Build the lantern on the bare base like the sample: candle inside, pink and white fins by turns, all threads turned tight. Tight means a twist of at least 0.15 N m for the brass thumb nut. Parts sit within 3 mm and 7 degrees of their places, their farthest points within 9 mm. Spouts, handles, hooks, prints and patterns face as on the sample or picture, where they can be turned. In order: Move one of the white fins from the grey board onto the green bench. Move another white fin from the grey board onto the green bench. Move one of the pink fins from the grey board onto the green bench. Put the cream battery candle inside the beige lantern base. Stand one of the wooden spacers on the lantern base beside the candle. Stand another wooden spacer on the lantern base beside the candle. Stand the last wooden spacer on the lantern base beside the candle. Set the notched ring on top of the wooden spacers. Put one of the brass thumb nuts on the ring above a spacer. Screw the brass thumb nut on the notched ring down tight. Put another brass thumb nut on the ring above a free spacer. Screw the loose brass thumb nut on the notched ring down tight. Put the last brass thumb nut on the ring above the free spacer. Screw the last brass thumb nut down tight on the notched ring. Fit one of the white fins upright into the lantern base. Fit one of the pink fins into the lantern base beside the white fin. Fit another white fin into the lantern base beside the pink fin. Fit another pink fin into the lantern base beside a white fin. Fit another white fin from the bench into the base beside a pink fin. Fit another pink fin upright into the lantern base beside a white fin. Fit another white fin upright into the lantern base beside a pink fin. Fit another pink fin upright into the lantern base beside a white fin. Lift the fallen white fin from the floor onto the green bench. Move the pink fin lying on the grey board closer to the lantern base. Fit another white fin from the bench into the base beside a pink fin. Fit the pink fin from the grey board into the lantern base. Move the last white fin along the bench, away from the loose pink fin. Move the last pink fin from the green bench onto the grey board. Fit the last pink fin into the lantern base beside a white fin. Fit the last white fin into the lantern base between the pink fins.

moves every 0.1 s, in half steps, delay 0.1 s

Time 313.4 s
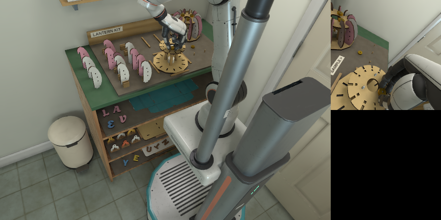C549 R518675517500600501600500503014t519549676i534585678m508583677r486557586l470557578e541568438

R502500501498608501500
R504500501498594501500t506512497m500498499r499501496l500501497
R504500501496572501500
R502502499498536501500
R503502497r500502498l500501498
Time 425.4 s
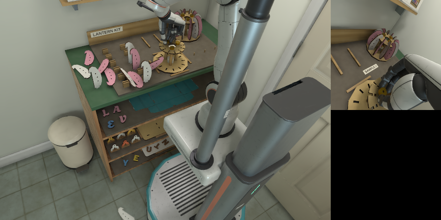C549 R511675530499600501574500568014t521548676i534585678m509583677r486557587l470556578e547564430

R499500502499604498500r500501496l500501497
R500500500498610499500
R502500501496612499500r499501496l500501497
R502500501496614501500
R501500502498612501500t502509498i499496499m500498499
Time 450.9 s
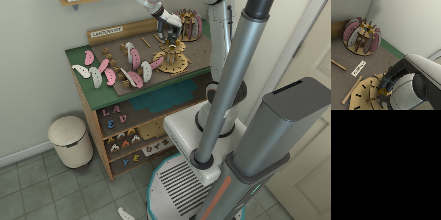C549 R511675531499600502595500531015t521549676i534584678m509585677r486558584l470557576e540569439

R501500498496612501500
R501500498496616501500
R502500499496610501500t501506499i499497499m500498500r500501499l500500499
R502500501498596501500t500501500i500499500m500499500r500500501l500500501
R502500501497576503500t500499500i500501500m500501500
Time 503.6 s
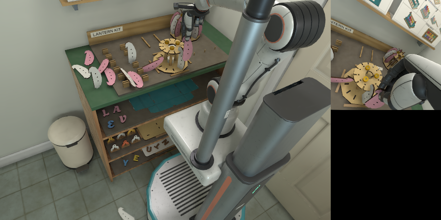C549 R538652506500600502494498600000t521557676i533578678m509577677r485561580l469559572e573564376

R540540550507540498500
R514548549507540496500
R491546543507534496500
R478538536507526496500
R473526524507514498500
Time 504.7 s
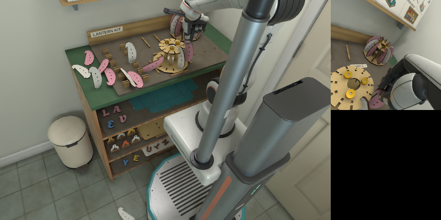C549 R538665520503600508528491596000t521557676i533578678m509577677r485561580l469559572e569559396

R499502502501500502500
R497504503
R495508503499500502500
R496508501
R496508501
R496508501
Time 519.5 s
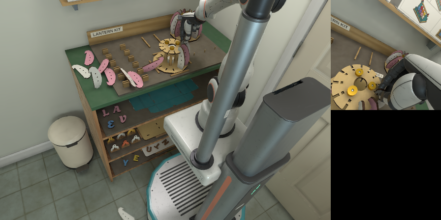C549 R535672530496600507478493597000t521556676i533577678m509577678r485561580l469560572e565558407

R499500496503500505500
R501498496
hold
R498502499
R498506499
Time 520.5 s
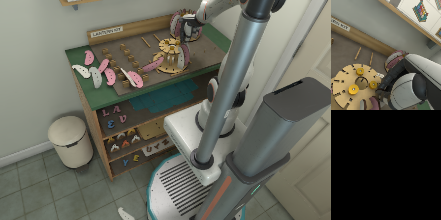C549 R535674530494600508478491597000t521556676i533577678m509577678r485561580l469560572e565558407

R501508498
hold
hold
R501512498
R501516498
R501518498
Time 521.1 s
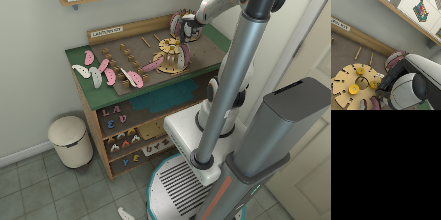C549 R535674530494599508478491597000t521556676i533577678m509577678r485561580l469560572e565558408

R501516498
R501510498
R501504498t503527489i498486494m499487493
R501502498t501509497i499495498m499495498
Rt500499500i500501500m500501500
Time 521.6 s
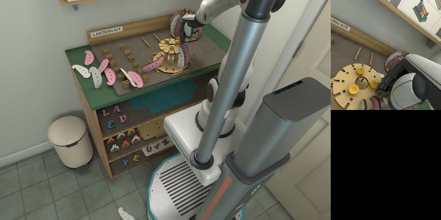C549 R535674530494600508478491597000t522556676i533577678m510577678r485561580l469560572e565559407

Rt500499500i499501500
Rt500498500i499502500m500502500
Rt500498500i500502500m500502500
Rt500497500i500503500m500503500
hold
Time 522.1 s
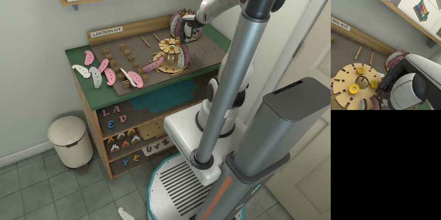C549 R535675530494600508478491597006t521553676i532581679m509580678r485561580l469560572e565558408

Rt500499500r500500501l500500501
R500490500
R500478500r501500500
R501466498r501499502l500499502
R499460498497502503500t500497500i501502500m500502500r500500505l501496504
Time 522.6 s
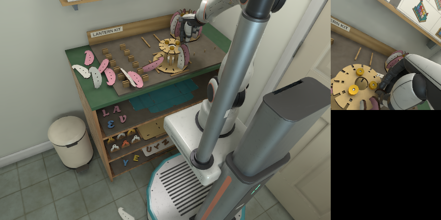C549 R535672530494600508478491597009t521552676i533583679m509582678r486561580l468560573e565558405

R494460498481514516500t500496501m500503500r500499506l500498504
R490468499461530529500r499499504l501498507
R483478495450542532500t500498500r500496506l501499506
R476486489449548530500r500497505l501499506
R467494483448552525500r500499506l501499503
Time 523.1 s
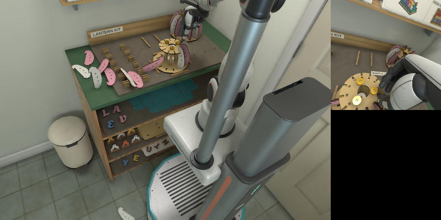C549 R531663527473595484501517599016t521548677i533585679m509585678r486557589l469556582e564559411

R464500478447554519500r500500503l501500502
R463504476449556511500r500501502
R464506474453558506500r500500501
R460508473454560500500
R460510471455560496500
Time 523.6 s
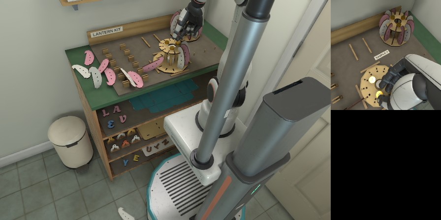C549 R520663520447578467543558569016t521548676i533585679m509585678r486557593l470556584e562560421

R460512471457562491500
R461512469459564485500
R461512469462562480500
R460516471465564476500
R464520474470562473500
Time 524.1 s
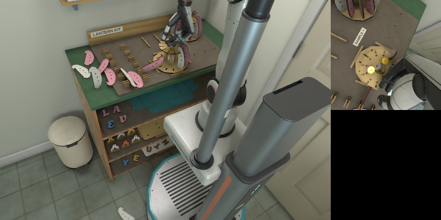C549 R509666513439575475576565508016t521548676i533585679m509585678r486557593l470556584e556562430

R465522474470562471500
R467526477473562468500
R468530481477562463500
R472536488480560459500
R474540495483558456500
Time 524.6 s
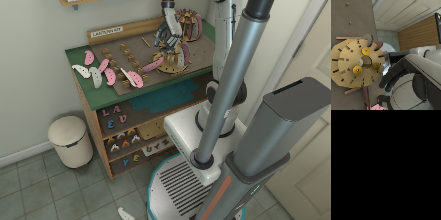C549 R501673508454588490578535448016t521548676i533585679m509585678r486557593l470556584e546568443

R480546505488556453500
R485548510490552452500
R489542511494542461500
R493532511497528472500
R499516504500514485500
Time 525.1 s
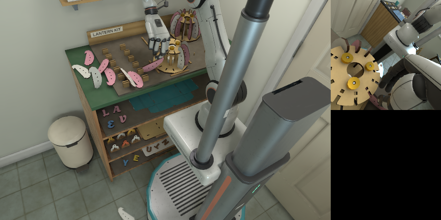C549 R498685511491599495553501415016t521548676i533585679m509585678r486557593l470556584e533583459

hold
hold
hold
R502508501499500502500
R502520501499500502500
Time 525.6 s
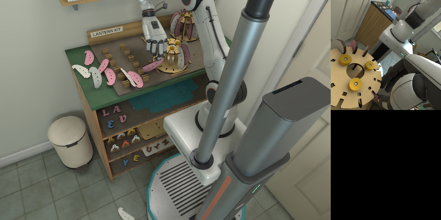C549 R498686511495600495549499413016t521548676i533585679m509585678r486557593l470556584e532584460

R502532499
R499536496
R499532496
R501524498
hold
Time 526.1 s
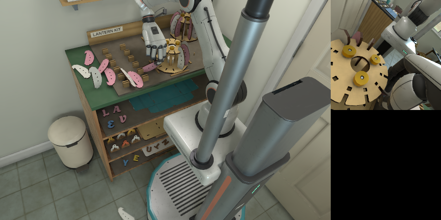C549 R498695511494600495549498413016t521548676i533585679m509585678r486557593l470556584e531587462

R502502499
hold
Rt500502500i500495499m500497500
Rt500504500i500493499m500494500
Rt500504500
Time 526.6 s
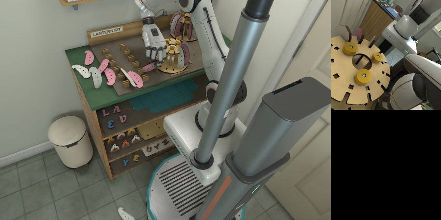C549 R498696511494600495549499413011t521549676i534581678m509582678r486557593l470556584e531587462

Rt500504500i500495500m500494500
Rt500504500i500496500m500494499
Rt500504500i500496500m500494500
Rt500504499i500499500m499498499
Rt501511496i499497498m499496497r500501497l500500497
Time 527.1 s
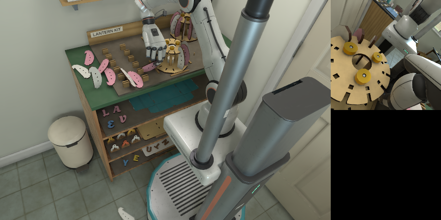C549 R498696511494600495549499413003t521552677i534576678m510576679r486557593l470556584e531587462

Rt502518493i498494497m499493495r500500496l501500496
Rt502518493i498493496m499492495r500500496l501501496
Rt502517494i498491497m499490496r500500496l501501496
R501494498r500500496l501501496
R501488498r500501496
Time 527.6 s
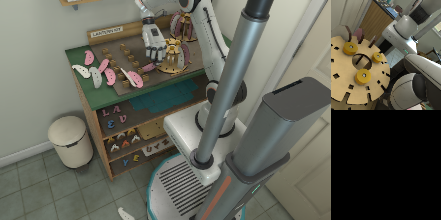C549 R498696511494600495549499413001t521554676i534576678m509577678r486557587l470557578e531586462

R501482498r500501496l500501497
R499478498i498492497r500501496l500501497
R493474496
R486472490r499501497l500501497
R479476486
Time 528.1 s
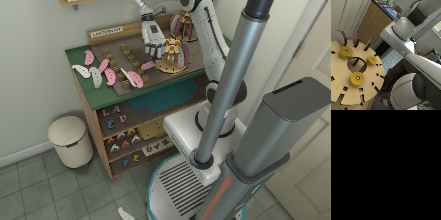C549 R496690510494600495549499413001t521554676i533575678m509577678r486558582l470558574e531585460

R474478483
R472474482r500502498l500501499
R475466485
R486458490
R493456494
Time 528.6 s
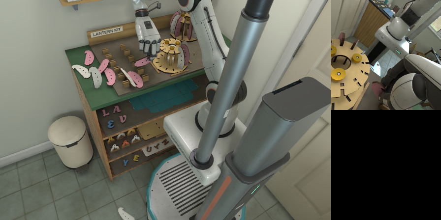C549 R489682506494600495549499413001t521554676i533576678m509576678r486560579l469560572e529583456

R497470495
hold
hold
hold
hold
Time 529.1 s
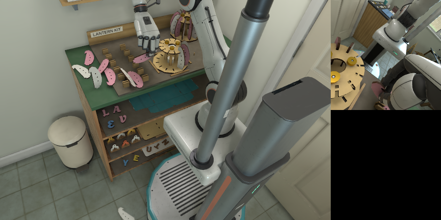C549 R489679505494600495549499413001t521554676i533576678m509576678r486560579l469560572e530582456

hold
R502498499
R504498499
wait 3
R509488496502488499500
R520478495507476498500
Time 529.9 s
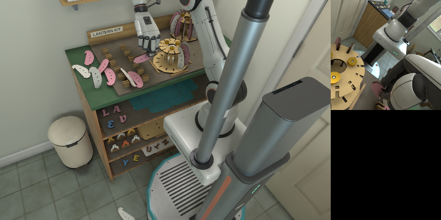C549 R489678505494600495550499413001t521554676i533576678m509576678r486560579l469560572e530581455

R533466492513460497500
R545460493518446496500
R553456494519438497500
R561456498519436497500
R566460499519436497500
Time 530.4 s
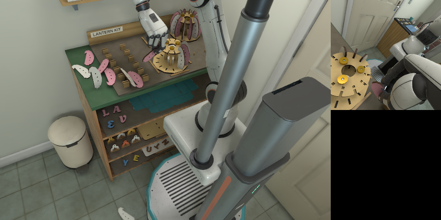C549 R500669505495600507583509445001t521554676i533576678m509576678r486560579l469560572e538568437

R568462501519436499500
R570464502518436503500
R573466505519436505500
R573468507519436507500
R572470509519434507500
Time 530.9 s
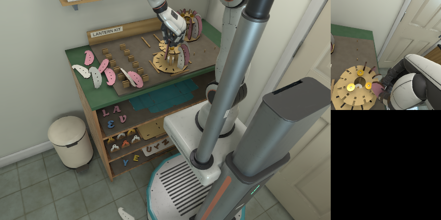C549 R517660507482597518598517504001t521554676i533576678m509576678r486560579l469560572e561559411

R573476513518436509500
R570482517518438511500
R564488517518444511500
R556492517516452510500
R545496516514462510500
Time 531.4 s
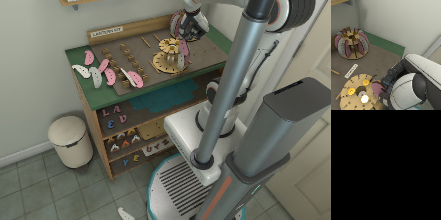C549 R534655511461591516577522560001t521554676i533576678m509576678r486560579l469560572e573562384

R539498517512468509500
R533502517513472507500
R529502516513478507500
R527506514510482509500
R526506513508482508500
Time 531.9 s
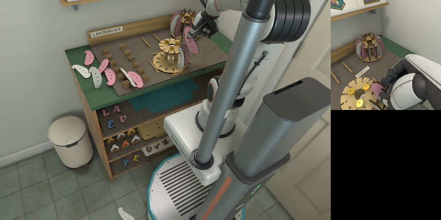C549 R541655515450586512555521581001t521554676i533576678m509576678r486560579l469560572e566562380

R525506515508482508500
R523506514510482509500
R521508514510482511500
R521512514510484511500
R523514516509482513500
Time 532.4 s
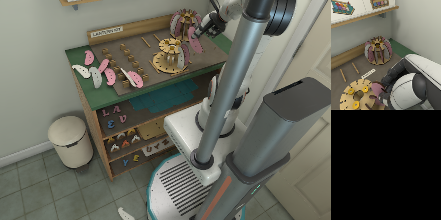C549 R547657518440580508538519591001t521554676i533576678m509576678r486560579l469560572e562560389

R523514516510480515500
R524516519512478518500t501516495r499501500
R527522522513476520500
R530528527514474524500
R530530529511474528500
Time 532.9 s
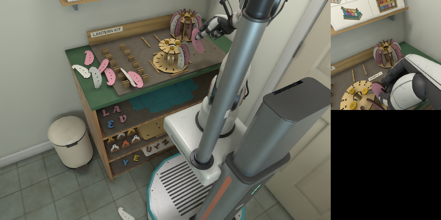C549 R552662523428569501515514598001t521554676i533575678m509576678r486561580l469560572e567559413

R528532528511474530500
R526534528511476530500
R522536527507478529500
R520536526504478530500
R520538526504478532500
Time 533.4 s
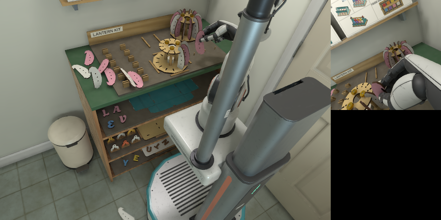C549 R559669531413548488489506599001t521554676i533575678m509576678r485561580l469560572e587570445

R519544528502480532500
R518550527498480531500
R511550520497484526500
R504540509
R500524500
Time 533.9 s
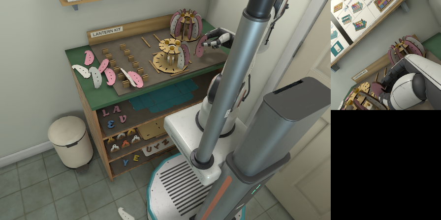C549 R563681537407524471471501596001t521554676i533575678m509576678r485561580l469560572e600592466

R499508496500502500500
hold
R499498498
hold
hold
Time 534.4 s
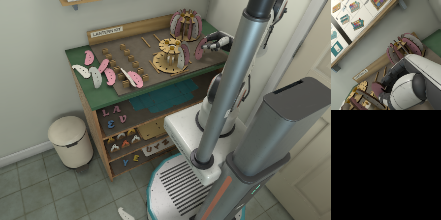C549 R563683537407523472471501596001t521554676i533575678m509576678r485561580l469560572e601592466

hold
R497498497
hold
R496498499
hold
R499498498
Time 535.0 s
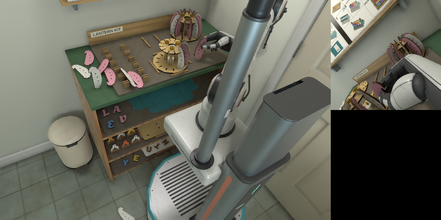C549 R562683537407523472471501596001t521554676i533575678m509576678r485561580l469560572e600592466

hold
R499502498
R499508498
R499510498
R499508498
R499506498
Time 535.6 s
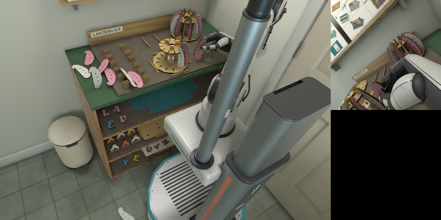C549 R562685537407523472471501596001t521554676i533575678m509576678r485561580l469560572e601593467

R499506498
R501504498
R499498498
R499498498
hold
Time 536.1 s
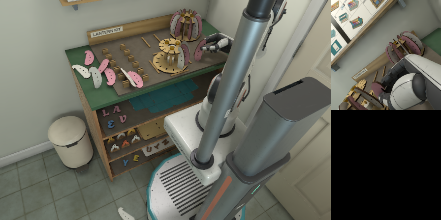C549 R562685537407523472471501596001t521554676i533575678m509576678r485561580l469560572e601594467

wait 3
Rt501515495m499492496
Rt500507498i499496499m500496498
Rt500499500i500501500m500501500
Rt500499500i500501500
Rt500498500i500502500m500502500
Rt500498500i500502500m500502500
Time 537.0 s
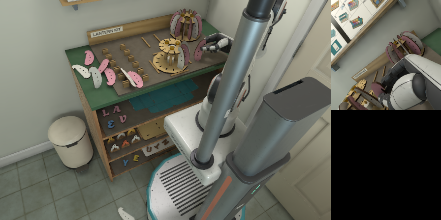C549 R562686537407523472471501596005t521552676i533577678m509578678r485561580l469560572e601594467

Rt500497500i500504500m500504500
Ri500504500m500504500r500499501l500499501
Rt500499500i500504500m500504500r500500505l501498505
Ri500503500r500498505l500498504
Rr501496506l501498508
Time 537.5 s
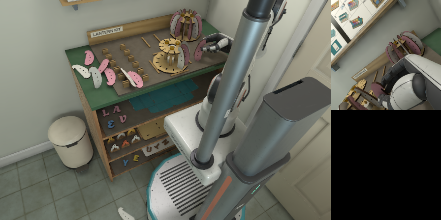C549 R562686537407523472471501596012t521549676i533582678m509583678r486560584l469558576e601594467

R499494498502498492500t500499500i500502500m500502500r500498508l500500505
R497488497507496481500l500501504
R494482498509494473500r500501505l501500502
R494480498509494467500r500500503l501500502
R494480498510494463500
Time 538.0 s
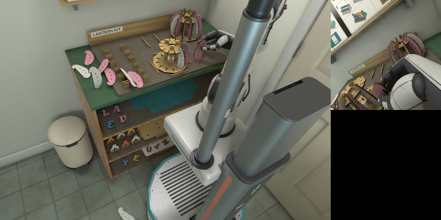C549 R562684537414541470468501595015t521548676i533584678m509585678r486557592l469557582e596586463

R493478496512494464500l500499501
R493480494512496464500r500500501l500499501
R493480496514498462500
R493480496514498464500l501499501
R493480496514500464500
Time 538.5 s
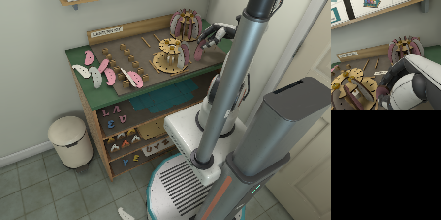C549 R562680536433570474466502594015t521548676i533584678m509585678r486557594l469556584e586573450

R493482496514500464500
R491480495514500464500
R491482495514500464500
R491484494514500464500
R493486494514500462500
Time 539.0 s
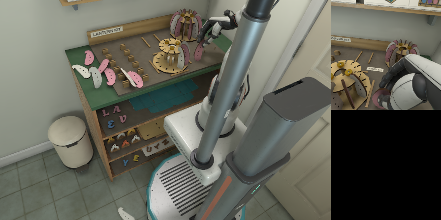C549 R561677536460590485467501594015t521548676i533584678m509585678r486557594l470556584e575564435

R493486496514500462500
R491488495514498464500
R491488495514498464500
R491490495513500468500
R493492496512500472500
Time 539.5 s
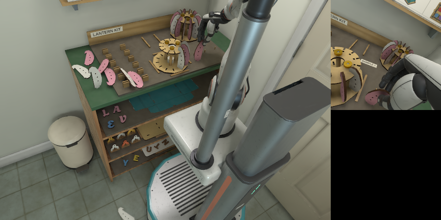C549 R561675536491600497467500594015t521548676i533584678m509585678r486557594l470556584e567560420

R495496497507500481500
hold
hold
hold
hold
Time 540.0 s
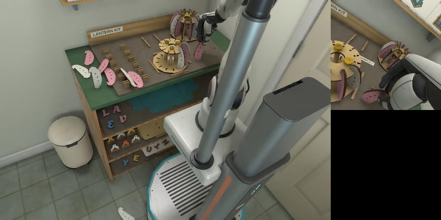C549 R561675536500600500467500594015t521548676i533584678m509585678r486557594l470556584e566559417

hold
R502498499
hold
R502500501
hold
hold
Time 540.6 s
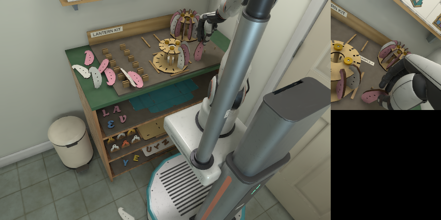C549 R561675536500600500467500594015t521548676i533584678m509585678r486557594l470556584e566559417

hold
R499498498t500503500i500496500m500495499
R499496498500502500500t500504500i500495500m500494499
Rt500504500i500495500
R500498500t500504500i500495500m500496500
Rt500504500i500495500m500496500
Rt500504500i500495500m500496500
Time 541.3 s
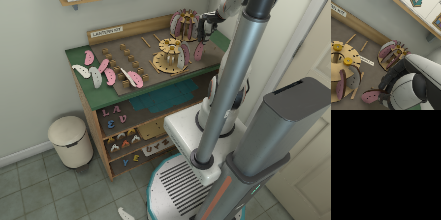C549 R561674536500600500468500595005t521553677i534578678m509578678r486557594l470556584e566559417

R501494498t500503499i500498499m500499499
R501490498t501510497i499496498m500497498r500500497l500500498
R501484498t502517494i498493497m499494497r500500496l501500496
R501480498t502518493i498492496m499492496r500500496l501501496
Rt502518494i498491497m499491496r500500496l501501496
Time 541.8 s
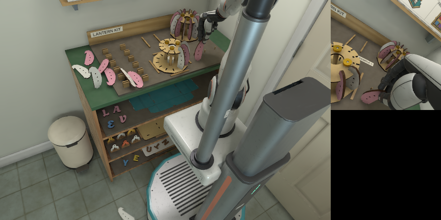C549 R561672536500600500468500595001t521555676i534577678m509578678r486557591l470556582e566559415

R500494500r500500496l501501496
Rr500500496
Rr500501496l500501497
R499500498t503521492i497489495m499490495r500501496l500501497
R494496490499494498500t504533486i496483493m499484492r500501496l500501497
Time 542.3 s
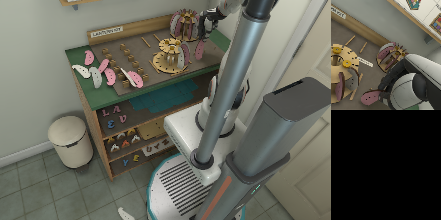C549 R561671536500600500468500595001t521555676i534576678m509577677r486557585l470557576e566559415

R487492480497484497500t505535485r499501497l500501497
R475488462493470496500i496482493m499483492r499501497
R464484447491458495500m498483491r499502498l500501498
R452480431491446495500
R442478421490436497500
